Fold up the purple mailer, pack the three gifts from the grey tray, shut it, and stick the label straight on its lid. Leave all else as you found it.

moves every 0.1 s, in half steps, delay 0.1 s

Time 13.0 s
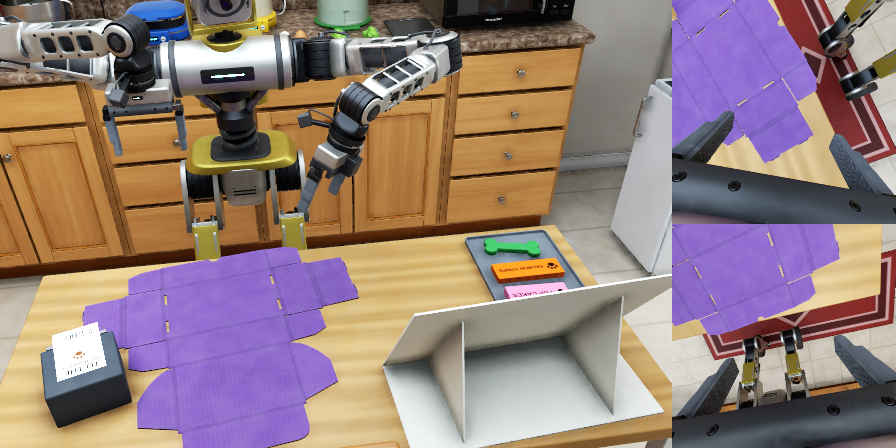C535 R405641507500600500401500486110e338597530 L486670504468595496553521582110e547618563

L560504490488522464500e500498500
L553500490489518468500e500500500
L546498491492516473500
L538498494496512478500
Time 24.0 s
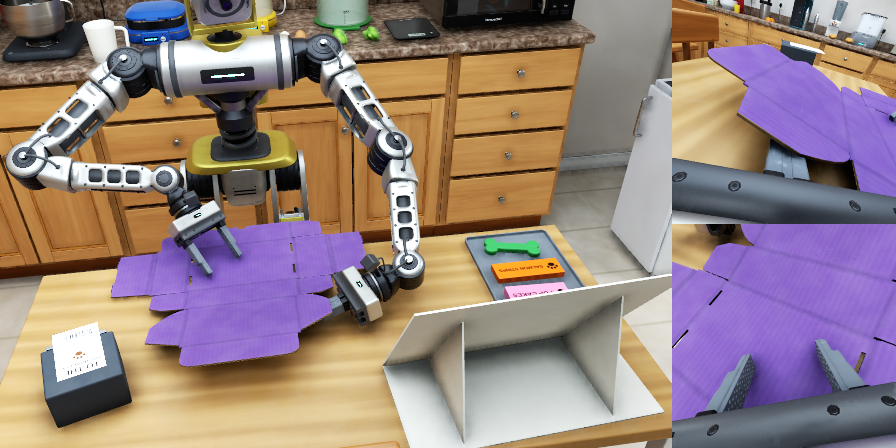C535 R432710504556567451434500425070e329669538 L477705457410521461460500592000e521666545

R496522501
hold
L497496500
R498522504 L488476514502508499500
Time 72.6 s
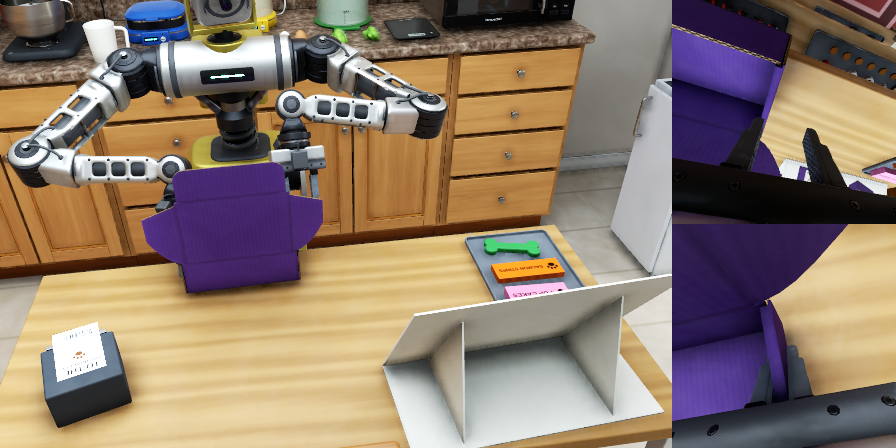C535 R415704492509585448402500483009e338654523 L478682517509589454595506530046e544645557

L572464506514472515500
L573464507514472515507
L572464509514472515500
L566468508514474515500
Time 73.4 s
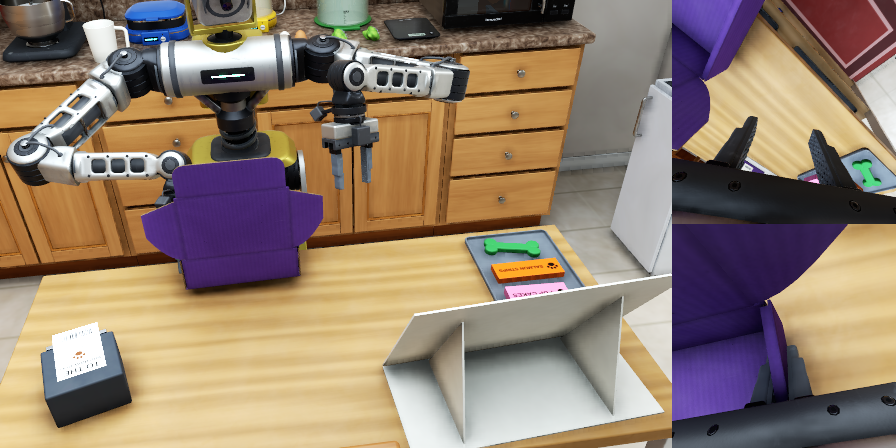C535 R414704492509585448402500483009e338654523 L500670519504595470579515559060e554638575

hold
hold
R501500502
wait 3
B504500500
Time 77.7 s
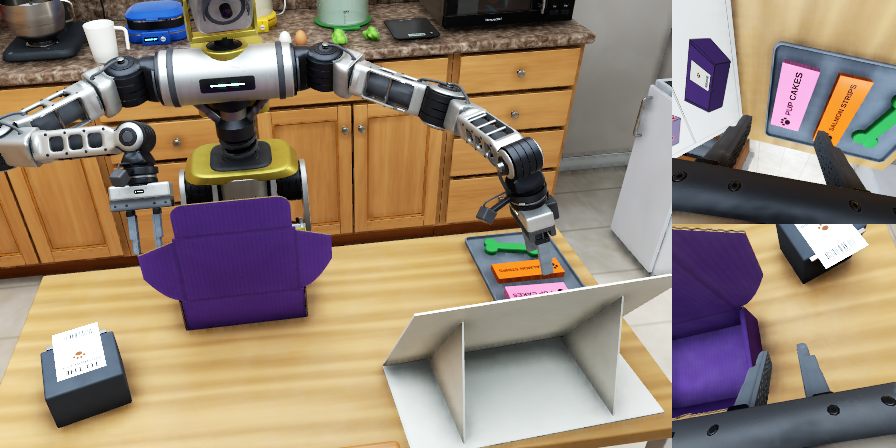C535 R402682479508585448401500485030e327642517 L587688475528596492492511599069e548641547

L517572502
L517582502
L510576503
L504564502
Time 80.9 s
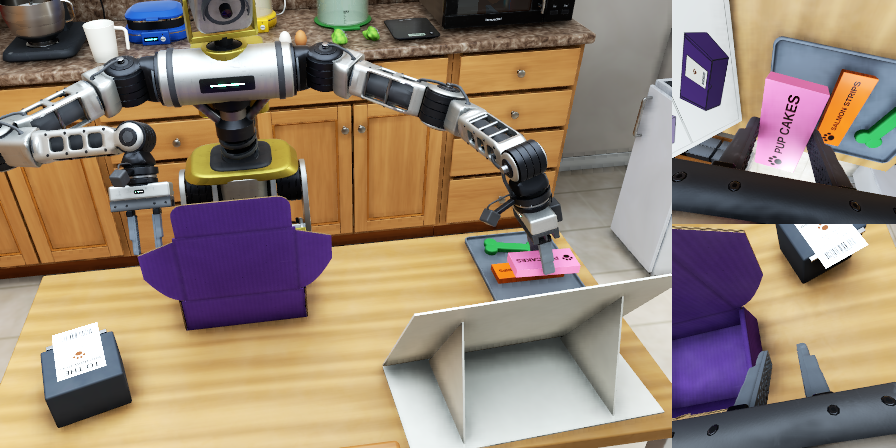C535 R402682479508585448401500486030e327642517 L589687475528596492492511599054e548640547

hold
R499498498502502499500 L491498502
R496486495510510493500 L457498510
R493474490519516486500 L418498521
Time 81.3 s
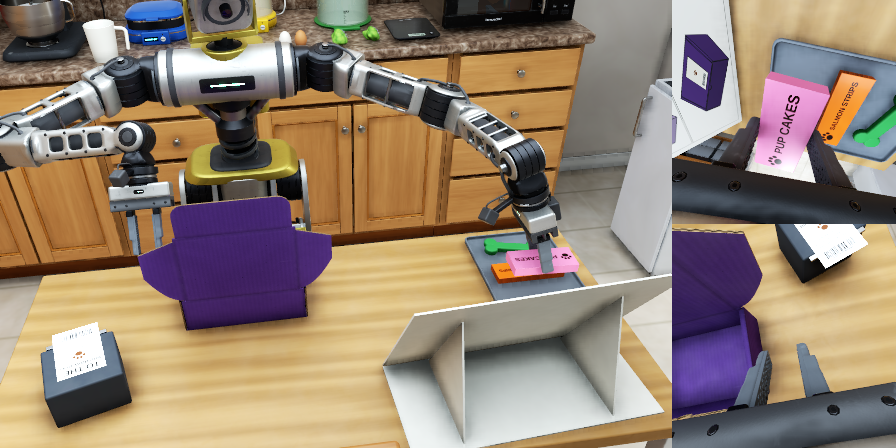C535 R402681479508586450401503489030e327642517 L585687476528596492492511599054e550641549

R490468487526520481500 L399498526502498499500
R492468486526520481500 L396498526503498500500
R495470486526520481500 L396498526
R495470486526520481500 L398496527501498502500
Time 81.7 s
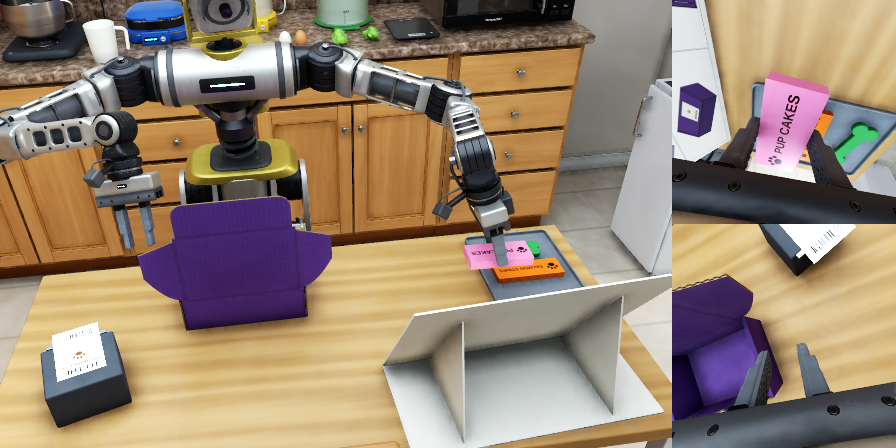C535 R400673476516593467402519508030e326639517 L561686482529596493492510599054e553643557

R496472488526522481500 L396496526
R498474487524522482500 L396498526
R503476488524520482500 L396498526503498500500
R506480488524520482500 L396498526
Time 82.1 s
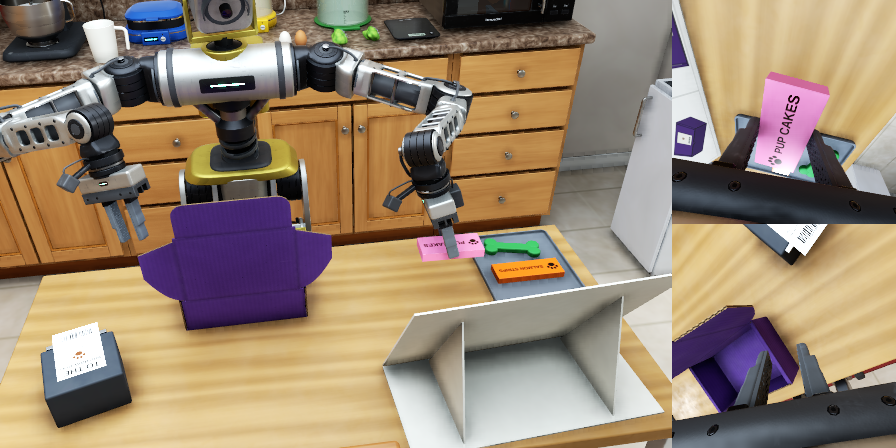C535 R400668473524595480408528525030e326638516 L541686487529596494491509599054e553644556

R508484487527520482500 L395498524501498502500e488498474
R509486488527520482500 L395498524e487484470
R513486490524520482500 L397496523e484468462
R514488489524520482500 L396496521501498502500e478462454
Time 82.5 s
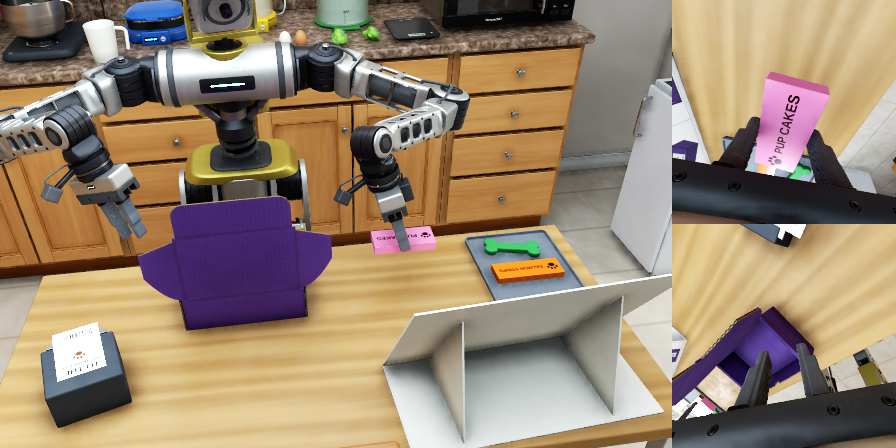C535 R402664471535594494417534545030e329638514 L519685493529596494490509599054e550641550

R516490488526522481500 L395496514e468460444
R516490488526522481500 L395498504503498500500e456458435
R516490488524520482500 L395500494
R518490487524520482500e506502498 L395500487e433462431
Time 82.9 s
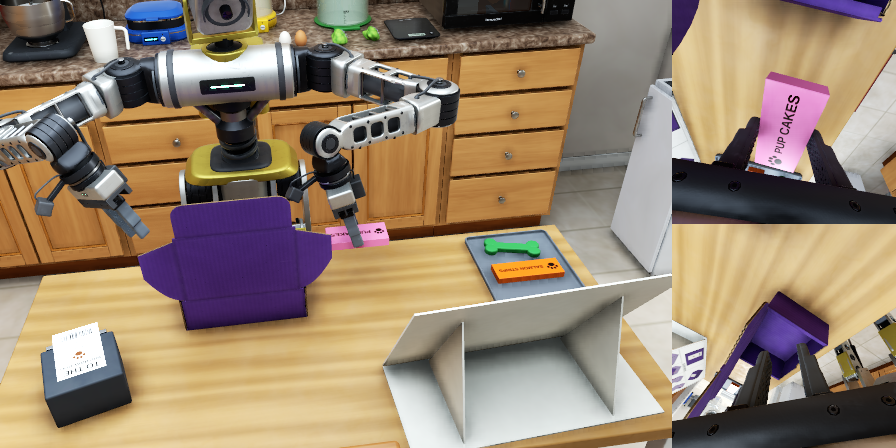C535 R405662468548588505431534564030e331640513 L496685494529596496488508599054e540634536

R519492488526520481500e508508497 L397504483e427464437
R518490487526520481500e509512496 L397500480501498502500e420466440
R518490487524522482500 L397502483e416484445
R518488487524522482500 L396498481e414492452
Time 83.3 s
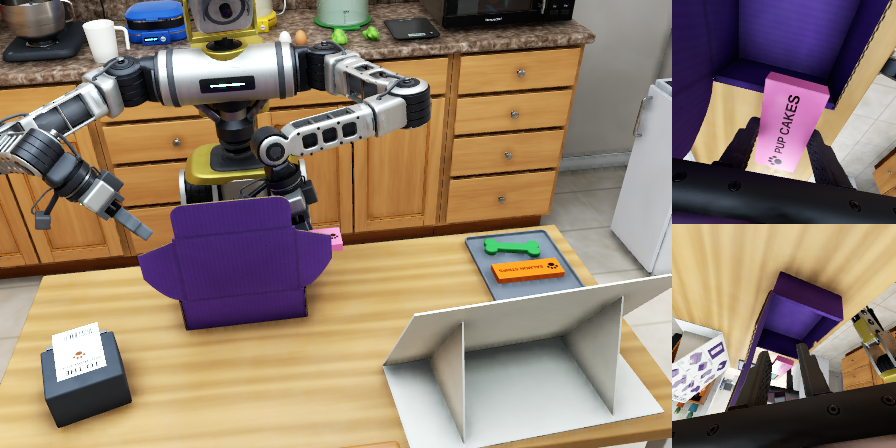C535 R409660465561578512447529579030e333641511 L473685490528596497487507599054e523627523

R518490487524520482500 L397502483
R516490485526520481500 L398502482
R516488485526520481500 L408508484500498500500
R518488487524520482500 L424520485
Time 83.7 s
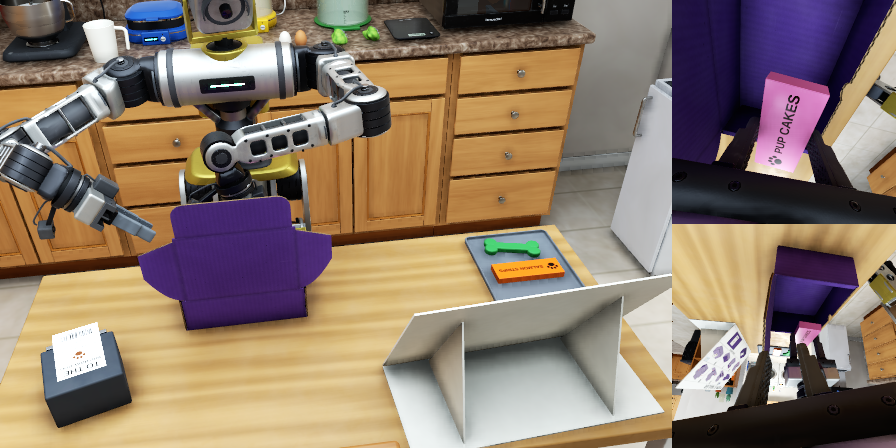C535 R413658462573566516463519591030e335644511 L452686487529596498487506599054e503628515

R518488484524522482500 L453546488
R518488484526522481500 L477570490
R516490485526520481500 L493584490
R515490486522518483500 L500584493
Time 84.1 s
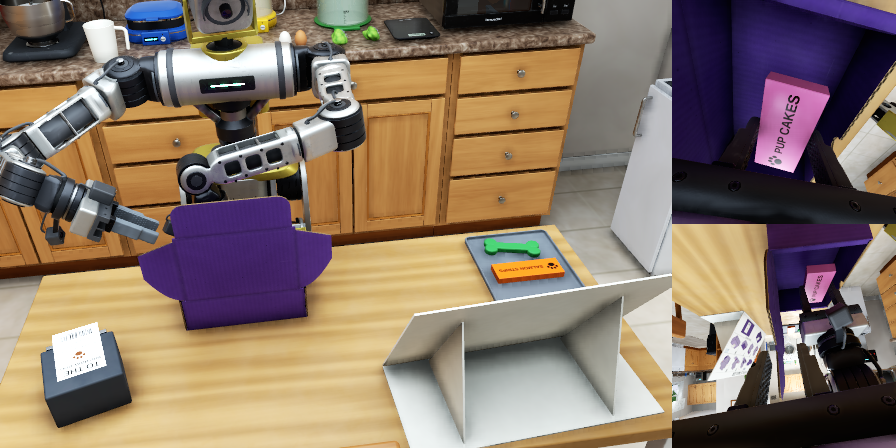C535 R417655459584552514480505598030e336647511 L445700484529596498486506599054e494636513

R507492490514512489500 L502564496
L502540499
L500518500
R501500502
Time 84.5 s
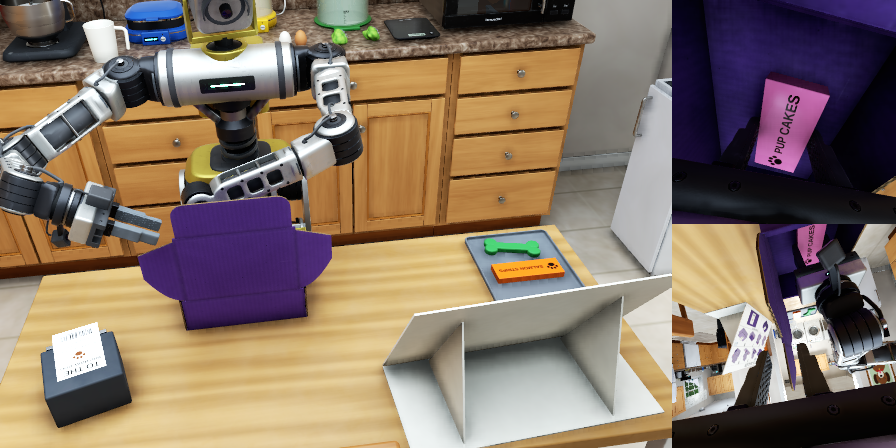C535 R418654457587547513486500599030e336648511 L445710484529596498486507599054e493641514

hold
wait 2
L500500500501500502497
L500500500500500500517
L500500500500500500500
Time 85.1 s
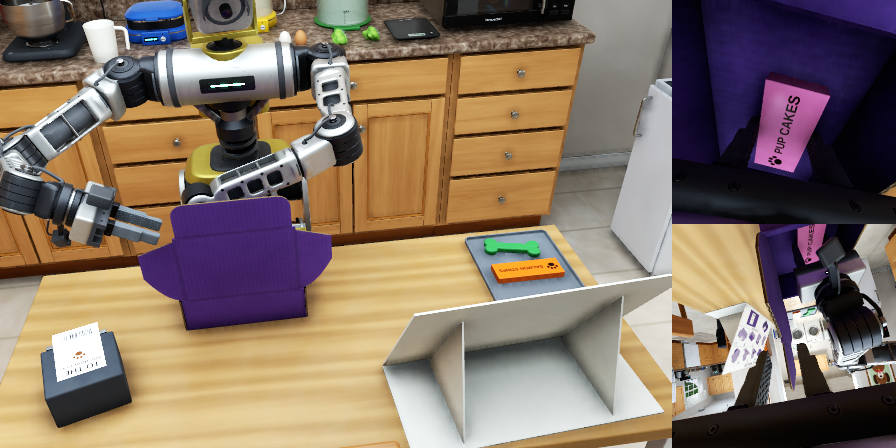C535 R418654458587547513485500599030e336648511 L445710484528596498486506599054e494641514

hold
hold
L501474502
L504430505
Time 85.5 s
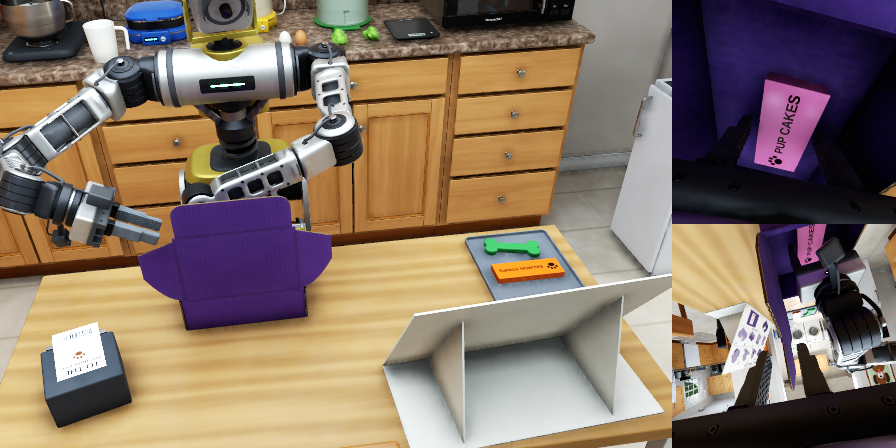C535 R418654458587547513485500599030e336648511 L445709484528596498487506599071e494640514

R500500500 L508404507
L516404508
L537426509501500502500
L566458515
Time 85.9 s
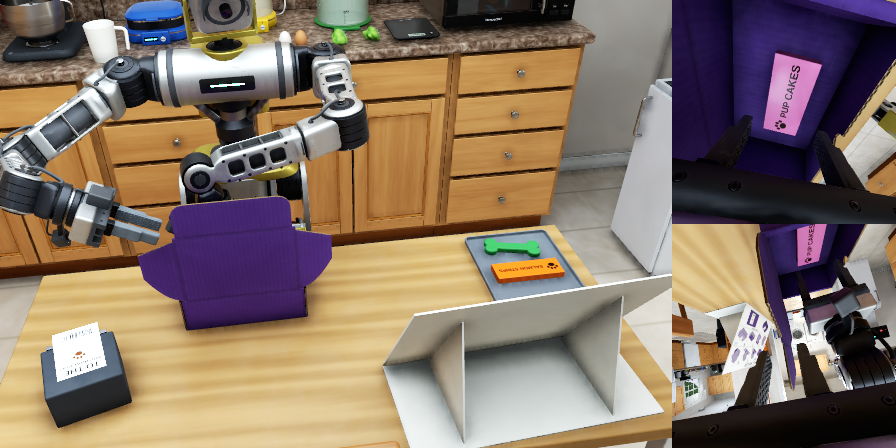C535 R418654458587547513485500599030e336648511 L448690485528596497487507599071e501630514

L590482520502500503497
L603492520501500504500
L606496520501500504500
L606498520502500503500
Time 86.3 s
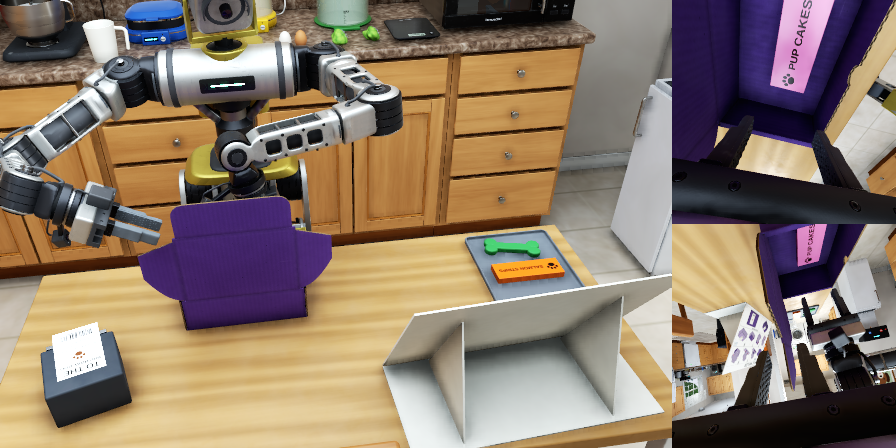C535 R418654458587547513485500599030e336648511 L470686490524597498487506599068e522628522

L606496520502500503500
L607496519501500504500
L607498519501500504497
L608498516501500504500
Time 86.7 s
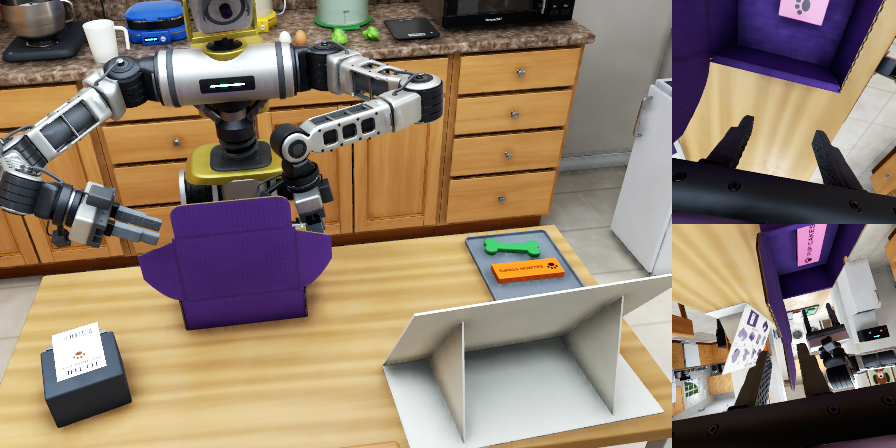C535 R418654458587547513485500599030e336648511 L491685493521598498487505599068e541628537

L607498512
L607500509502500503500
L608502506501500504500
L608504501501500504500
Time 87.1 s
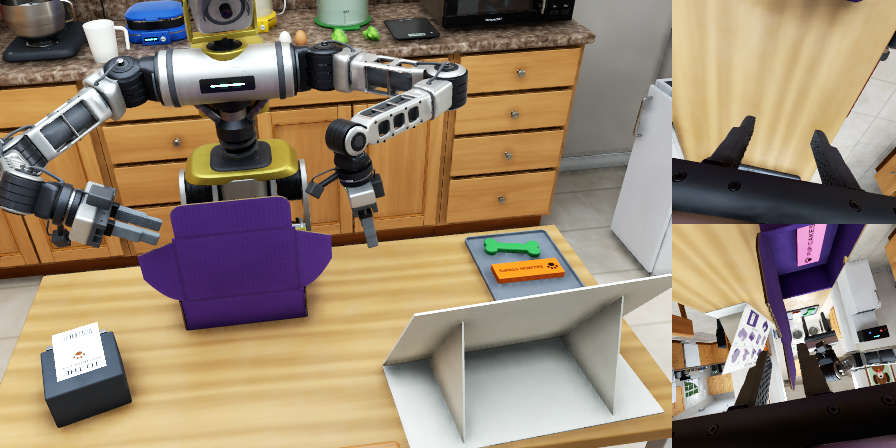C535 R418654458587547513485500599030e336648511 L514685496518598499487503599065e552630553

L608504501501500504500e524496555
L607506499501500504500e520500550
L609504498501500504500e515506539
L609504498501500504500e510506530
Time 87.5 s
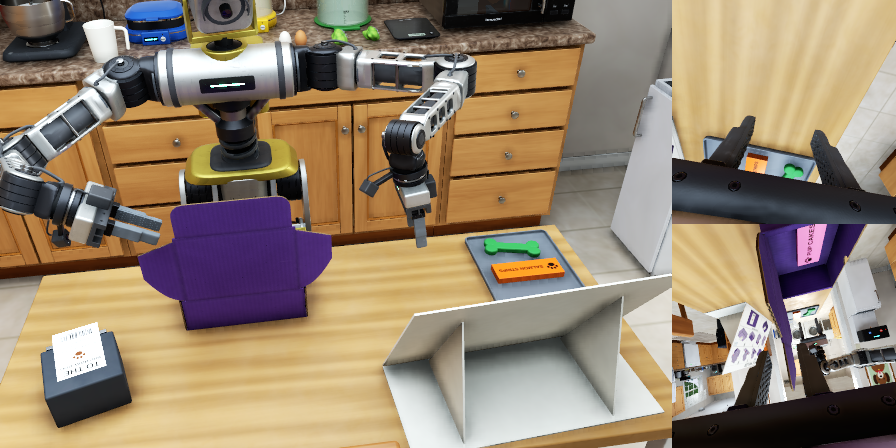C535 R418654458587547513485500599030e336648511 L538686496514599500487502599065e557630564

L607504499501500504500e507502522
L608504501501500504500e504498515
L607504499e502500506
L607504499500500503500
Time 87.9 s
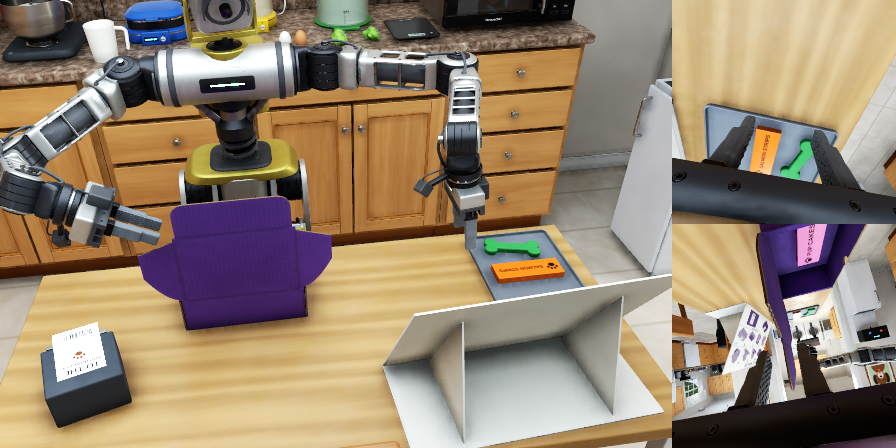C535 R418654458587547513485500599030e336648511 L562687496510599501486501599065e558630567

L607504499501500504500
L607504499501500504500
L582504499
L539502498
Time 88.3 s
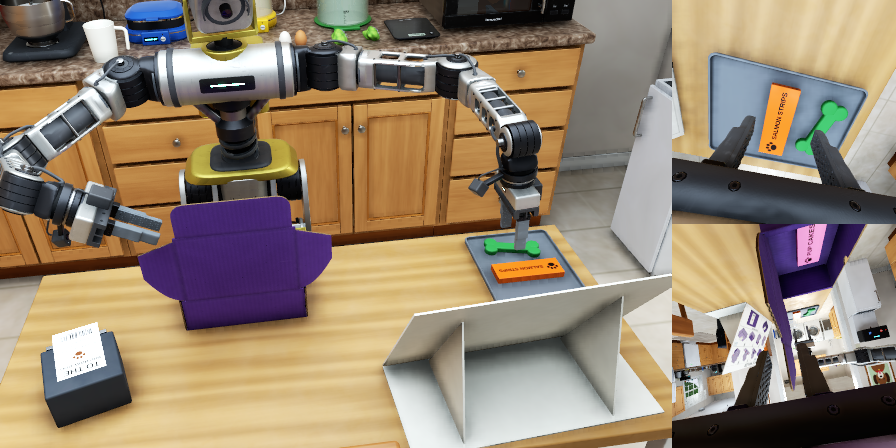C535 R418654458587547513485500599030e336648511 L585688496507600501486500599065e556631562

hold
L499500498500500500500
hold
hold
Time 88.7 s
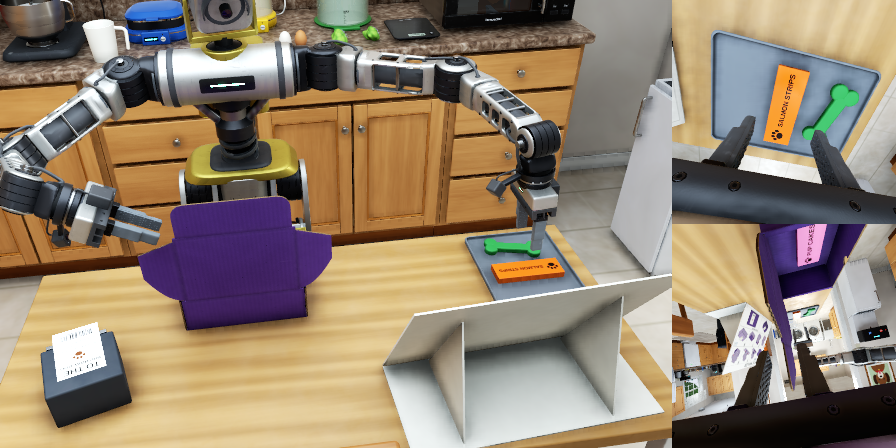C535 R418654458587547513485500599030e336648511 L587688495507600501486500599065e556631562

L507538502500500500497
L515578504
L514590502
L508580501
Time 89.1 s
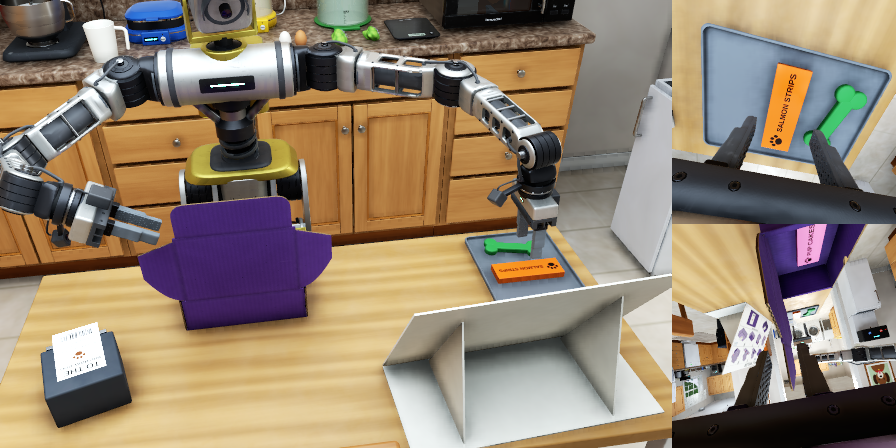C535 R418654458587547513485500599030e336648511 L589699496507600501486500599062e555636560

L504560502
L501542502
L500522500
hold
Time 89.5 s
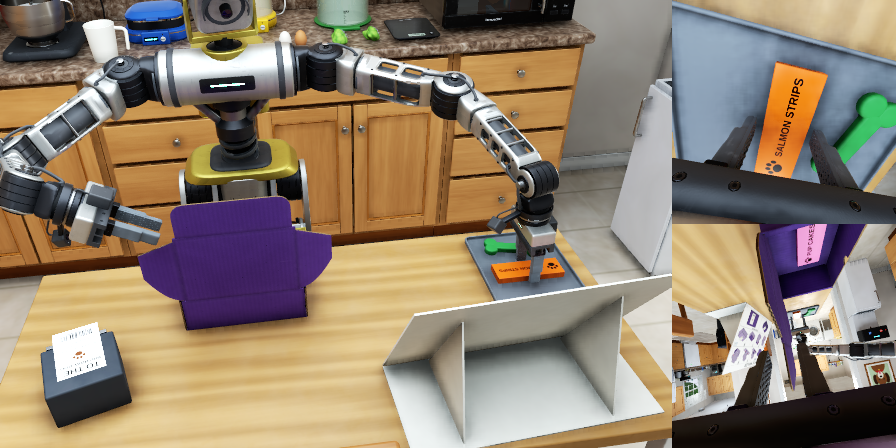C535 R418654458587547513485500599030e336648511 L590711496507600501486500599062e554640558

hold
L500500500500502500497
L500500500
L500500500500500500497
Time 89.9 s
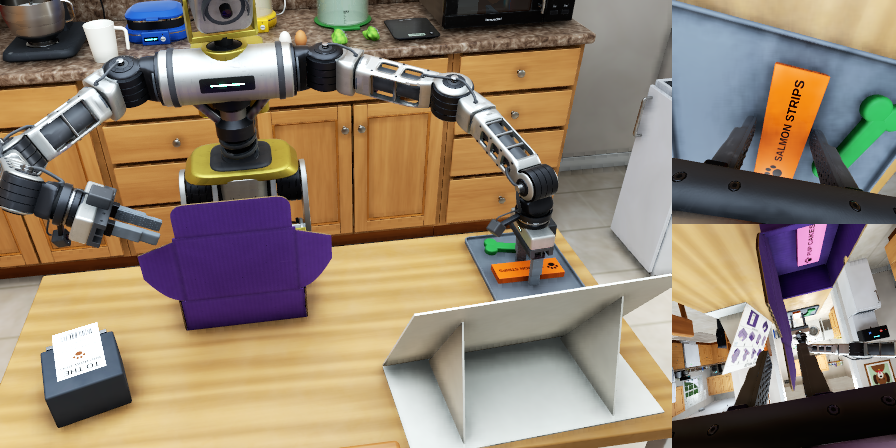C535 R418654458587547513485500599030e336648511 L590711496507600501487500599059e554640558

hold
L500500500500500500497
hold
L500500500500500500497
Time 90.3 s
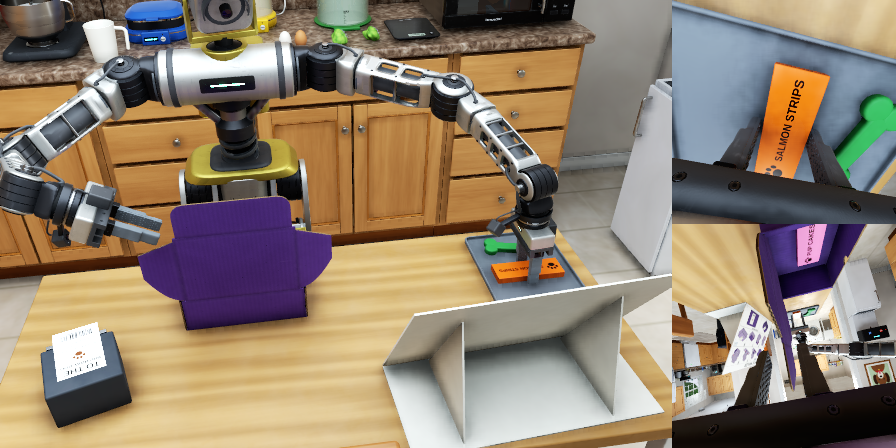C535 R418654458587547513485500599030e336648511 L590711496507600501487500599053e554640558

hold
L500500500500500500497
hold
L500500500500500500497
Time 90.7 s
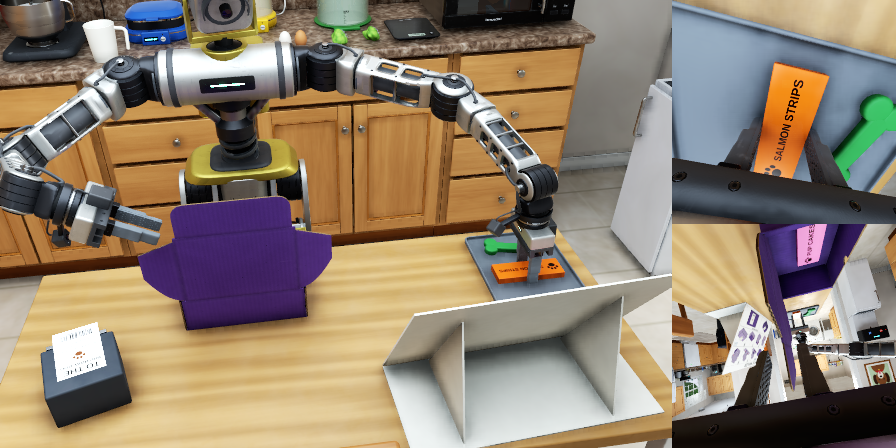C535 R418654458587547513485500599030e336648511 L590711496507600501487500599047e554640558

hold
L500496500
L500478500500500500497
L500456500
L497438500
L494428499
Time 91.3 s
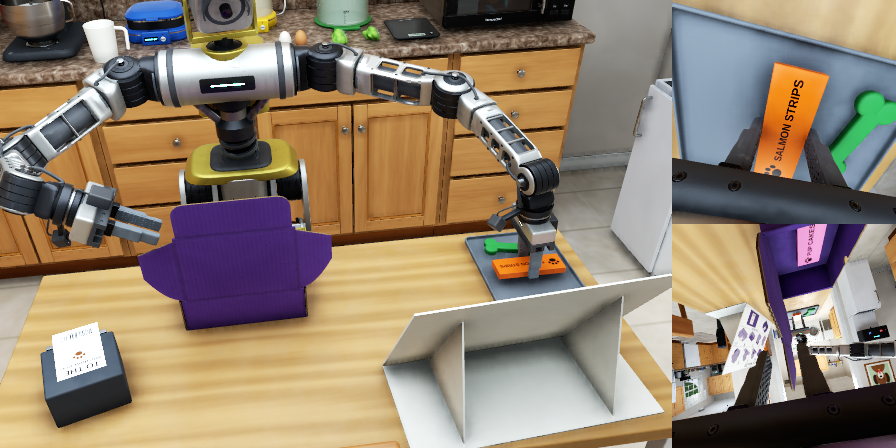C535 R418654458587547513485500599030e336648511 L590705496507600501487500599047e555637560

L492424499
L494430499
L496456498
hold
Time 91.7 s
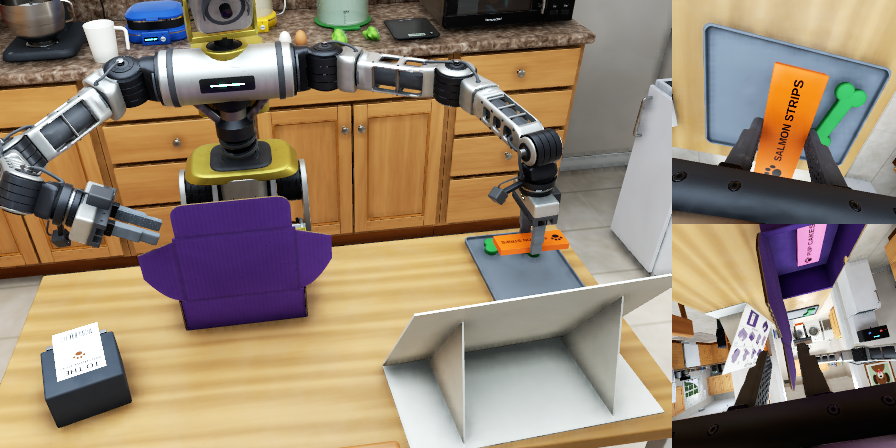C535 R418654458587547513485500599030e336648511 L589689496507600501487500599047e556632562

hold
hold
L454498499
Re500500500 L410496500e511490534
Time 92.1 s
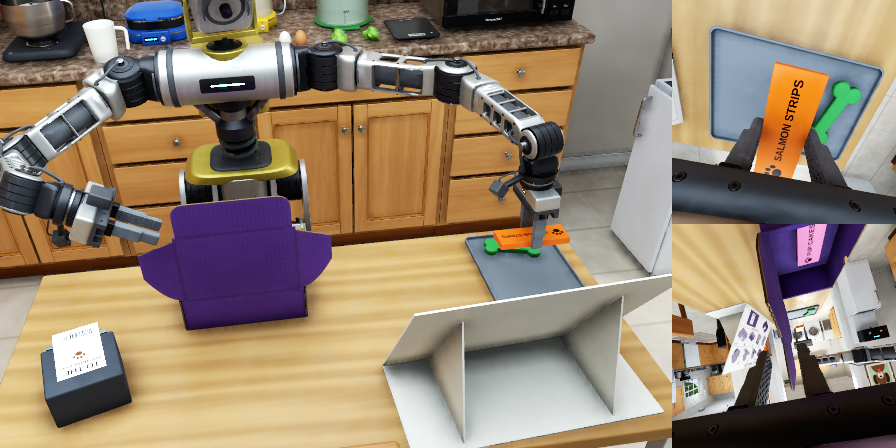C535 R418654458587547513485500599030e336648511 L588689496507600501486500599047e557632563

L391494502
L391496502
L392498499
L392496499
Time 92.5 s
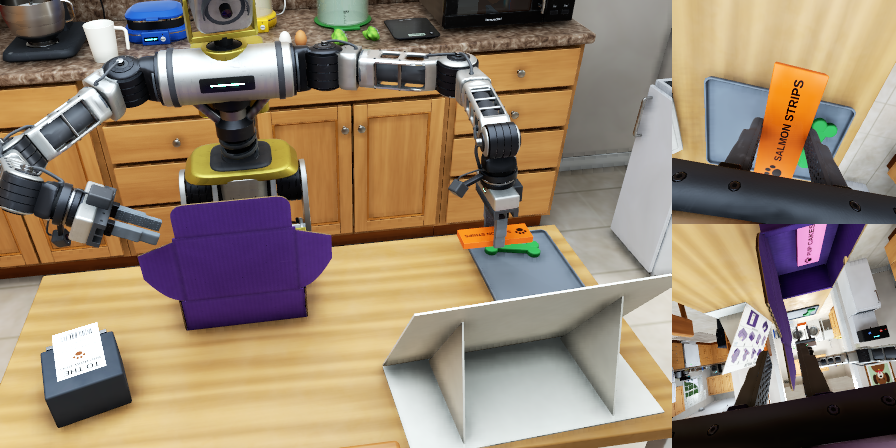C535 R418654458587547513485500599030e336648511 L564688496507600501487500599047e558631568

L390496500
L390496500
L392496499
L393496498e489492468
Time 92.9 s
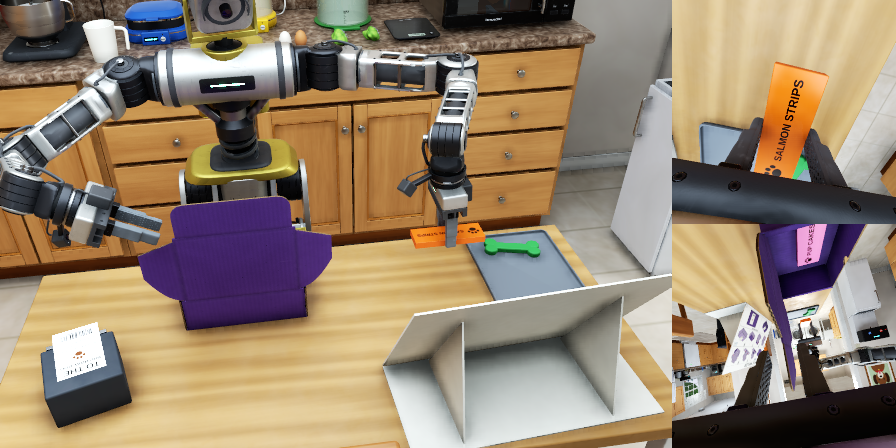C535 R418654458587547513485500599030e336648511 L541687496507600501487500599047e557631564

L393496501500498500500
L393494501
L393496498
L394498495501500502500
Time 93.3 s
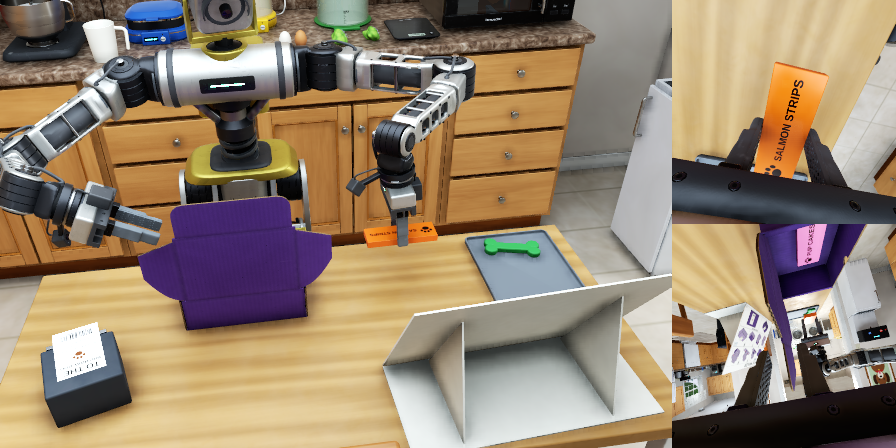C535 R418654458587547513485500599030e336648511 L517686496508600501486500599047e553630554

L393498491
L393500488e453490431
L394500485e448492431
L396500481e440498430
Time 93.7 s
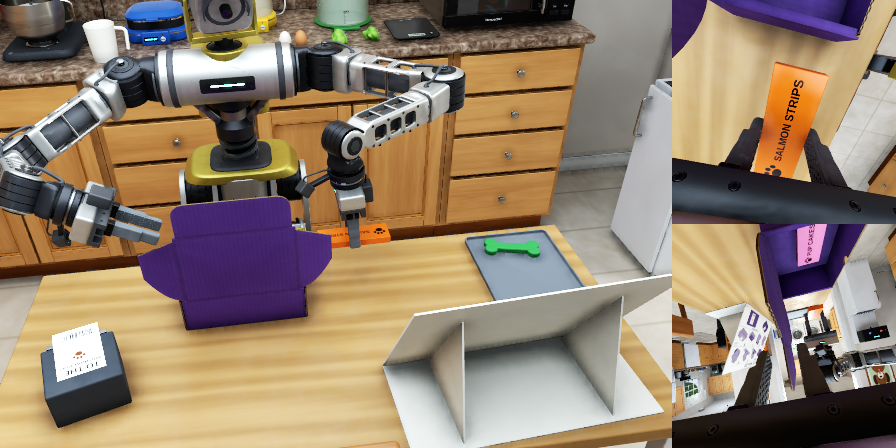C535 R418654458587547513485500599030e336649511 L491686494507600501486500599047e543629539

L394502480e435498434
L394504482
L396500481
L396500481
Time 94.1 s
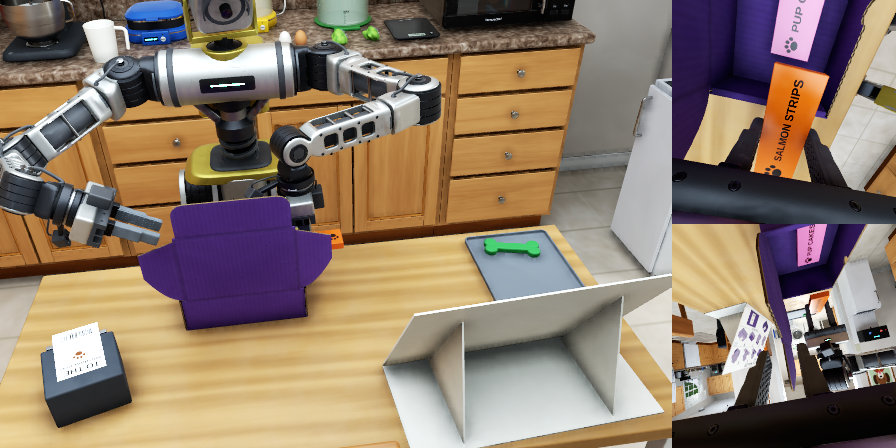C535 R418654458587547513485500599030e336648511 L471686490507600501486500599047e527629525

L397502483
L404508482
L425524484
L452546486
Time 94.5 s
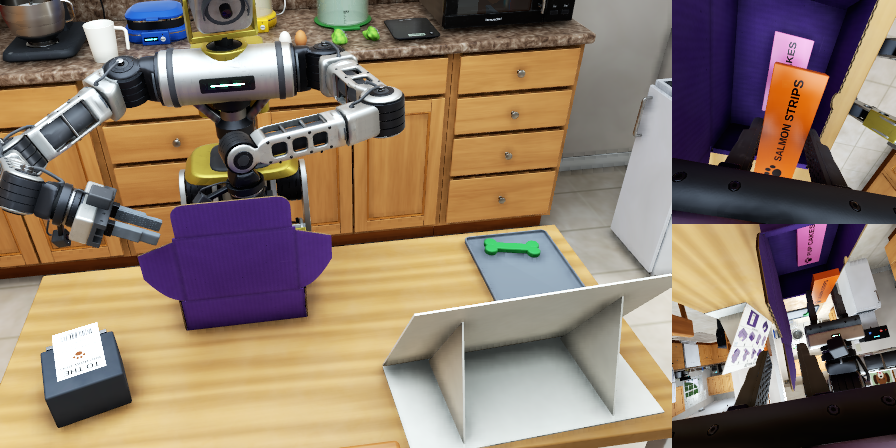C535 R418654458587547513485500599030e336648511 L448689486507600502486499599047e509630516

L478568487
L494580489
L501566494
L502542499
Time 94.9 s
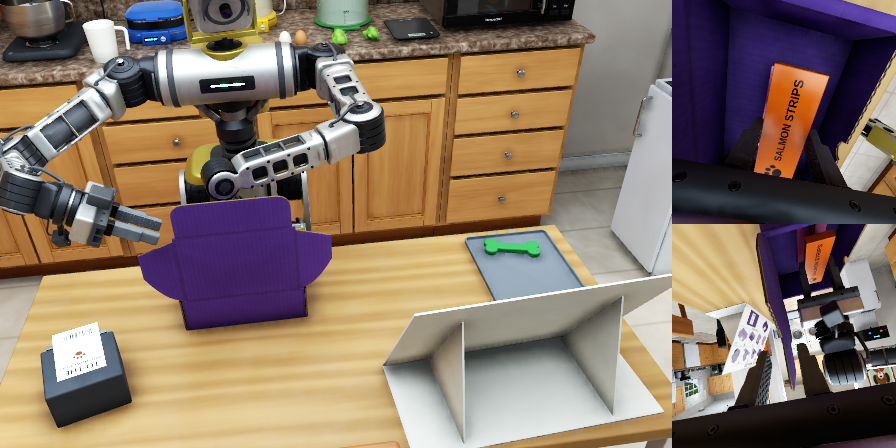C535 R418654458587547513485500599030e336648511 L445703484507600502486499599047e505638515

L500518500
hold
L500500500
hold
hold
